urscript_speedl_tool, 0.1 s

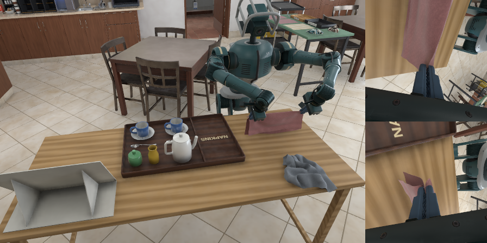R 337 715 1087, -7 83 56, -12 -56 82, 3. L 620 714 1126, -8 83 56, -11 -56 82, 3. Base. Camera 863, -2 56 83, 100 4 0

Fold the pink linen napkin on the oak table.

speedl(in_tool([0.000, -0.031, 0.020, 0.54, 0.04, 0.00]), a=5) # right
rq_move(242) # right
speedl(in_tool([0.001, -0.025, 0.016, 0.41, 0.01, 0.06]), a=5) # left
rq_move(241) # left
set_base([0.000, 0.000, 0.00])
